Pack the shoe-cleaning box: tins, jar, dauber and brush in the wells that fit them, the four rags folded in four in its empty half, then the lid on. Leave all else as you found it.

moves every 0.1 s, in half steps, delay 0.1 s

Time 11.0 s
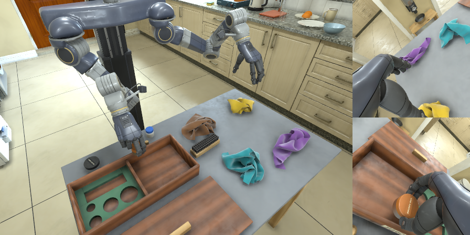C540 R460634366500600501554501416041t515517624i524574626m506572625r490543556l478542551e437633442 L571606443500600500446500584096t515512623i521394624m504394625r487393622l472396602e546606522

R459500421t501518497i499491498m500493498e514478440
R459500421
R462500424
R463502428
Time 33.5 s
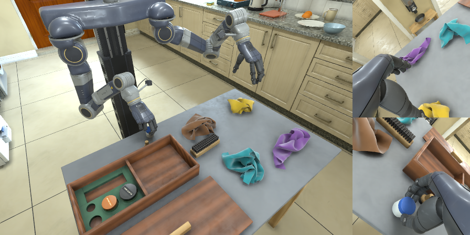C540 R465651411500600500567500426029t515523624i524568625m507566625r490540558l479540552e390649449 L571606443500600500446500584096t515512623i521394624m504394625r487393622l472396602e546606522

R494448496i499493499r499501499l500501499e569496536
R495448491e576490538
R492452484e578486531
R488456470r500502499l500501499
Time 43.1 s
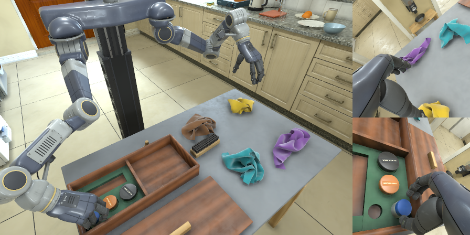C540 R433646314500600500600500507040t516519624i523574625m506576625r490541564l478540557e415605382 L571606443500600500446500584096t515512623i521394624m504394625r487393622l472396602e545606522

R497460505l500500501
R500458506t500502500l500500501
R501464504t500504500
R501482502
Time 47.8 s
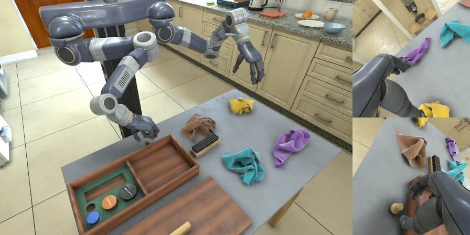C540 R464645391500600500594500535039t515520624i523574625m506574625r490540566l479539560e467572444 L571606443500600500446500584096t515512623i521394624m504394625r487393622l472396602e545606522

R498526501
R497526503e499508492
R497526503
R499514503
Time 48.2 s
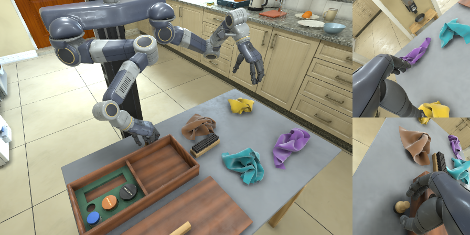C540 R464652391500600500594500535039t515520624i523574625m506574625r490540566l479539560e467575443 L571606443500600500446500584096t515512623i521394624m504394625r487393622l472396602e546606522

R498504501
hold
hold
Rt500503500i500497500m500496500
Rt500504500i500496500m500495500
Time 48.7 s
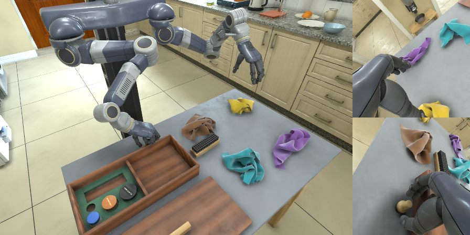C540 R464653391500600500594500535039t515520624i523573625m506574625r490540566l479539560e467576443 L571606443500600500446500584096t515512623i521394624m504394625r487393622l472396602e546606522

Rt500504500m500495500
Rt500504500i500496500m500495500
Rt500503500i500496500m500495500
Rt500503500i500496500m500495500
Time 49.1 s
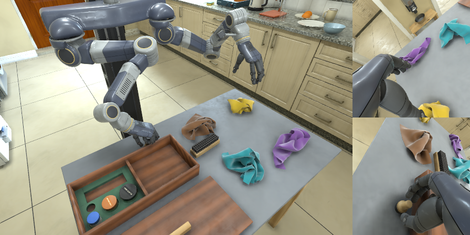C540 R464653391500600500594500535026t515525624i523567625m506566625r490540566l479539560e467576443 L571606443500600500446500584096t515512623i521394624m504394625r487393622l472396602e546606522

Rt500504500i500496500m500495500
Rt500504500i500496500m500495500
Rt500504500i500496500m500495500
Rt500504500i500496500m500495500
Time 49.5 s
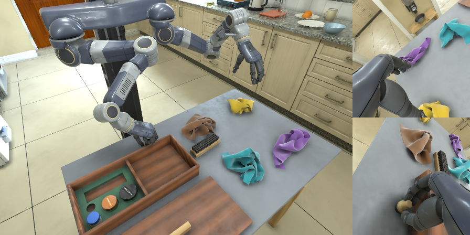C540 R464653391500600500594500535018t515529624i523563625m506560625r490540566l479539560e467576443 L571606443500600500446500584096t515512623i521394624m504394625r487393622l472396602e546606522

Rt500504500i500496500
Rt500504500i500496500
Rt500502500i500498500
Rt500503499m500498499
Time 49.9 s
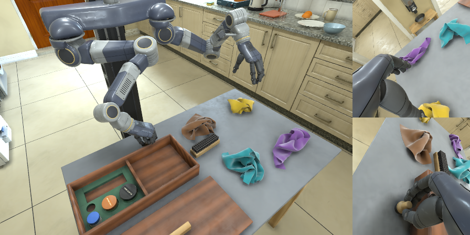C540 R464653391500600500594500535010t515533625i524560626m506556625r490540566l479539560e467576443 L571606443500600500446500584096t515512623i521394624m504394625r487393622l472396602e546606522

Rt501507497i499497498m500496498r500500498l500500498
Rt501511497i499495498m500495498r500500497l501500497
Rt501508498m500497499r500500497
Rt501505499m500499500r500500497l501501497
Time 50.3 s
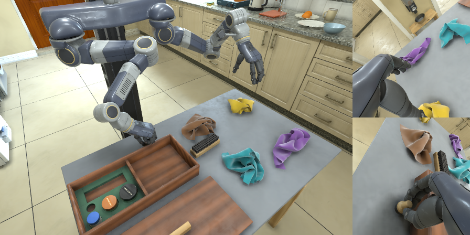C540 R464653391500600500594500535007t515535624i524560625m506554624r490540563l479539557e467576443 L571606443500600500446500584096t515512623i521394624m504394625r487393622l472396602e546606522

Rr500500497
Rr500500497l500500498
Rt501506498i499494498m500498499r500500497l500500498
R498494501
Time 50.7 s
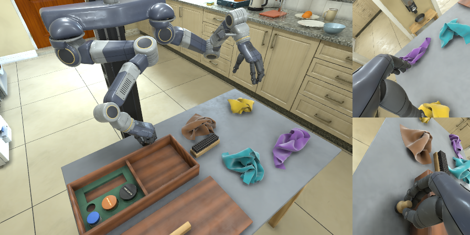C540 R464653391500600500594500535007t515535624i524560625m506554625r490540560l479540554e467576443 L571606443500600500446500584096t515512623i521394624m504394625r487393622l472396602e546606522

R498476501
R496456501r500501498l500501499
R495448497
R494448494
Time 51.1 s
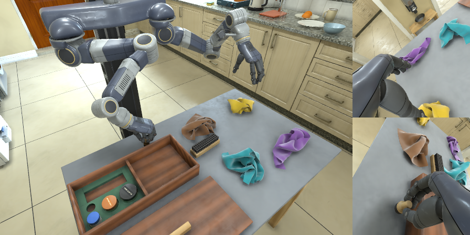C540 R464646391500600500594500535007t515535624i524560625m506553624r490541558l479540553e467573444 L571606443500600500446500584096t515512623i521394624m504394625r487393622l472396602e546606522

R489452485r499501499l500501499e497472486
R482456477e497470473
R476460468e492460458
R473468456502502499500e490462446
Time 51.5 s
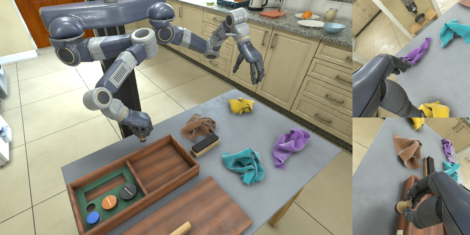C540 R461636387500600499594500535007t515535624i524560625m506553624r490542557l478542552e467567441 L571605443500600500446500584096t515512623i521394624m504394625r487393622l472396602e546606522

R467478446502508499500e488482439
R460486438500514500500e487500437
R455494429500516500500e483506430
R453498423500516500500e477506425
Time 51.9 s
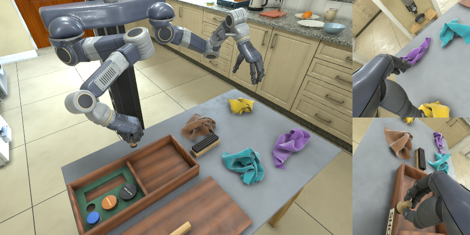C540 R454632374500600500596500528007t515535624i524560625m506553624r490542557l478542552e464563428 L571606443500600500446500584096t515512623i521394624m504394625r487393622l472396602e546606522

R453500423498518501500e471508425
R453500423498518501500e467508429
R453498423500518500500e464508430
R453498423500516500500e461506435
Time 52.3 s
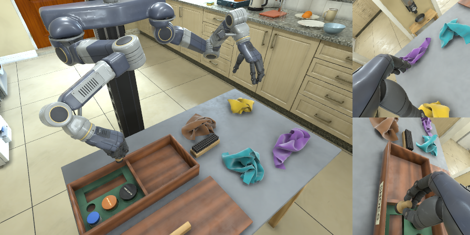C540 R443632354500600501599500513007t515535624i524560625m506553624r490542557l478542552e456564408 L571606443500600500446500584096t515512623i521394624m504394625r487393622l472396602e545606522

R453500423498516501500e458508438
R453500423497518499500e455508441
R454500427497518499500e455506448
R459504434500516500500
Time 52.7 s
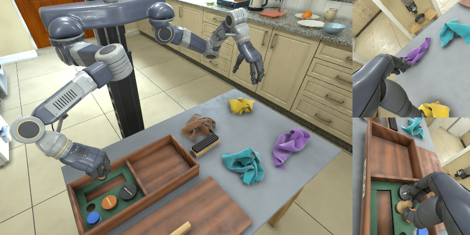C540 R433632337500600500600500500007t515535624i524560625m506553624r490542557l478542552e446566394 L571606443500600500446500584096t515512623i521394624m504394625r487393622l472396602e545606522

R467508446500510500500t501508498i499493498r500501499
R473512456t501509498i499492498m500497499
R476516466t501508498i499493498m500498499r500501499l500500499
R481518475t501507498i499494498m500499500
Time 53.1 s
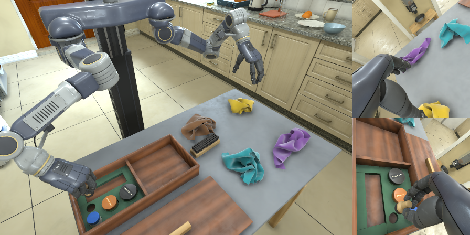C540 R427634327500600501600500495007t515535624i524559625m506553624r490542556l478542551e439568388 L571606443500600500446500584096t515512623i521394624m504394625r487393622l472396602e545606522

R489518485t501506498
R493520492
R495520497
R498520501e494506496
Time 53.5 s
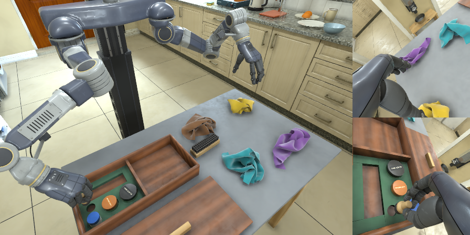C540 R425639324500600501600500495007t515534624i524559625m506553625r490543556l478542551e434572384 L571606443500600500446500584096t515512623i521394624m504394625r487393622l472396602e545606522

R499520503
R499518503
R498512501
hold
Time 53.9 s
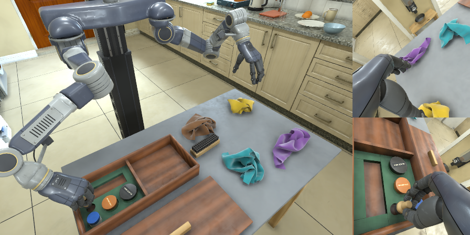C540 R425643324500600500600500495007t515534624i524559625m506553625r490543556l478542551e434573384 L571606443500600500446500584096t515512623i521394624m504394625r487393622l472396602e545606522

hold
hold
R499504503
R499510504
R499512504
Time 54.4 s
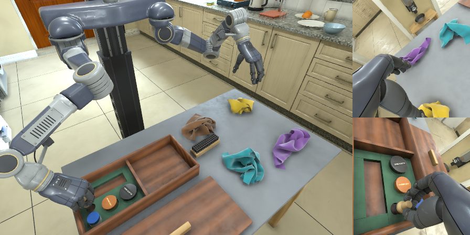C540 R425644324500600500600500495007t515534624i524559625m506553625r490543556l478542551e434574384 L571606443500600500446500584096t515512623i521394624m504394625r487393622l472396602e545606522

R499512504t502507498r500500501l501500501
R499512503
R498510501
R498510501
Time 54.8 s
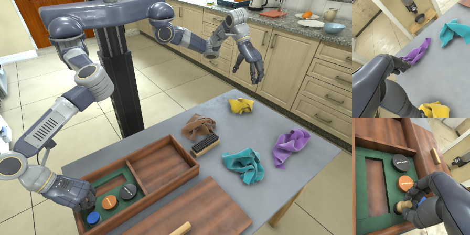C540 R425647324500600500600500495007t515534624i524559625m506553625r490543557l478542552e434576384 L571606443500600500446500584096t515512623i521394624m504394625r487393622l472396602e545606522

R499510503
R499510503
R498510501
hold
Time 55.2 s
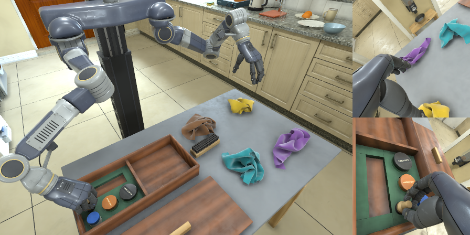C540 R425649324500600500600500495007t515534624i524559625m506553625r490543557l478542552e434577384 L571606443500600500446500584096t515512623i521394624m504394625r487393622l472396602e545606522

R496500501
hold
hold
Rt502505499i499495499
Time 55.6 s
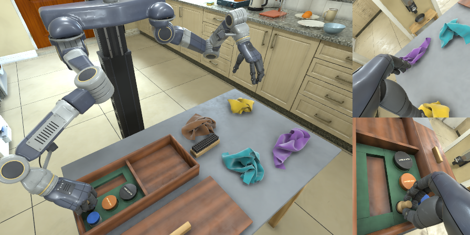C540 R425650324500600500600500495007t515534624i524559625m506553625r490543557l478542552e434578384 L571606443500600500446500584096t515512623i521394624m504394625r487393622l472396602e545606522

Rt501502500i500498500
Rt500499500i500501500m500501500
Rt500498500i500502500m500503500
Rt500497499i500503499m500504500
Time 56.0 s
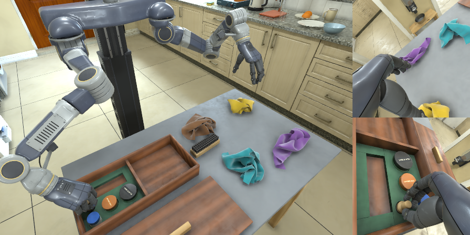C540 R425650324500600500600500495009t516533624i524561626m506554625r490543557l478542552e434578384 L571606443500600500446500584096t515512623i521394624m504394625r487393622l472396602e545606522

Rt500496499i500504499m500505500
Rt500494500i500506500m500512500r500500503l500500502
Rr500500504l500500503
Rt499497501r500499503l501498505
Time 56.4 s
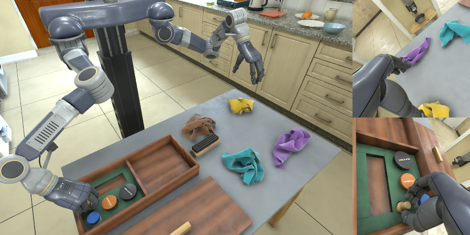C540 R425650324500600500600500495022t516528624i524566625m506564625r490543558l478542553e434578384 L571606443500600500446500584096t515512623i521394624m504394625r487393622l472396602e545606522

Rt499497501m500502501r500497504l501498504
Rr500498504l500499502
Rr500499504l500500502
Ri499500500r500500502
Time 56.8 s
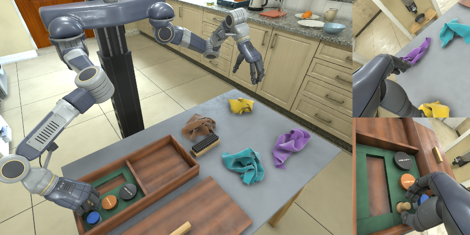C540 R425650324500600500600500495026t516527624i524567625m506568626r490540564l478540557e434578384 L571606443500600500446500584096t515512623i521394624m504394625r487393622l472396602e545606522

Rt499497501r500500502
Rl500500501
hold
R498492501t499497500l500499501
R498484501
R498482501
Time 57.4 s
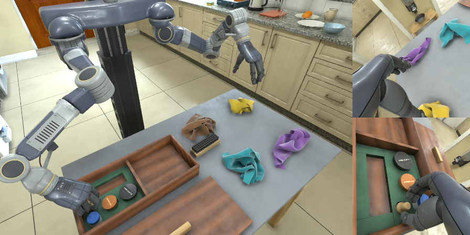C540 R425649324500600500600500495027t515525625i523567625m506568626r490540566l478539559e434577384 L571606443500600500446500584096t515512623i521394624m504394625r487393622l472396602e545606522

R499480503t500501500
R499470503e503480501
R501462504e503474501
R501458504
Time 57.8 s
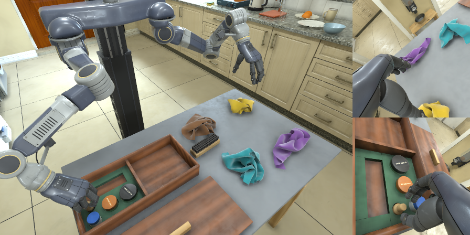C540 R425644324500600500600500495028t515525625i523567625m506568626r490540566l478539560e434574384 L571606443500600500446500584096t515512623i521394624m504394625r487393622l472396602e545606522

R499462503
R499478503
hold
hold
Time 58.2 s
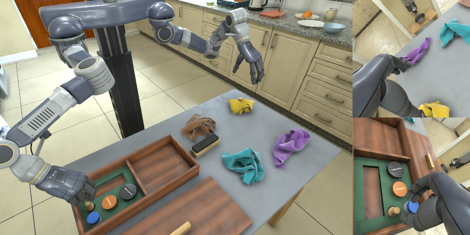C540 R426637325500600500600500495027t515525625i523567625m506568626r490540566l478539560e435570385 L571606443500600500446500584096t515512623i521394624m504394625r487393622l472396602e545606522

hold
hold
R529490522t500493500i500508500m500507500
R559484543500502500500t500485500i500516500m500516500e553480543
R572486552500510500500t500484500i500517500m500517500
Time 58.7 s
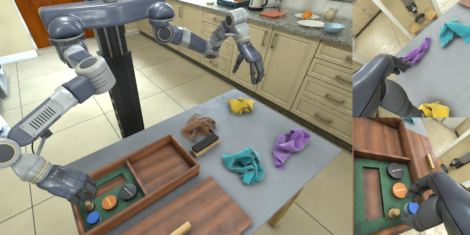C540 R430636328500600500600500495036t515521625i523572626m506572626r490540566l478539560e442568390 L571606443500600500446500584096t515512623i521394624m504394625r487393622l472396602e546606522

R572490552500518500500
R572494552500522500500
R574498551500522500500e557484582
R574500551500522500500e550482585
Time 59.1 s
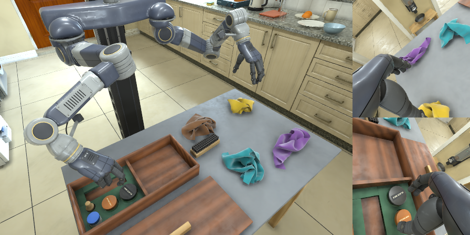C540 R445634338500600500599500483063t515508625i523586626m506586626r490540566l478539560e452566403 L571606443500600500446500584096t515512623i521394624m504394625r487393622l472396602e546606522

R574500551500522500500e541484583
R575500553500522500500
R575498553500522500500
R574498551500522500500e522492590
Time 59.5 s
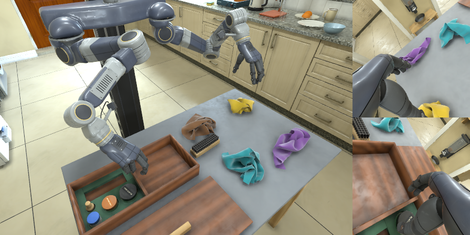C540 R464634351500600500594500465064t515508625i523586625m506586626r490540566l478539560e464562427 L571606443500600500446500584096t515512623i521394624m504394625r487393622l472396602e546606522

R574500551499522498500e516490590
R574500551500522500500e510498587
R574498551500522500500
R574498551500522500500e503526590
